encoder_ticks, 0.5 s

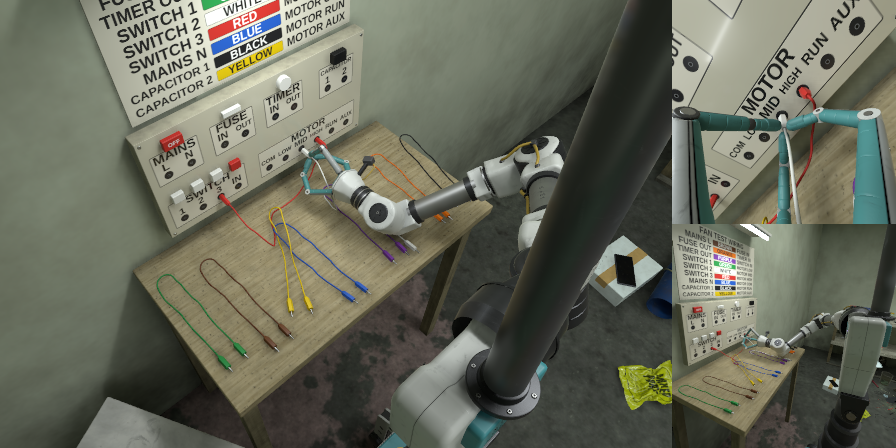R joints 70 61 -107 104 -46 -58 -60, 729 -275 104, 100 0 -4, -4 -14 -99, 9, tips 0 -11 168, 9 5 168, -10 6 168. Torso joints 287. Base. Camera -17 295 1036, 44 -41 -80, -66 -75 1
2840,2742,836,3232,1528,1385,1369,9,0,-11,168,9,5,168,-10,6,168,287,0,0,2048

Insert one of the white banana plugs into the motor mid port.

2845,2734,841,3214,1534,1399,1371,0,0,5,159,-8,-4,157,7,-5,157,287,0,0,2048
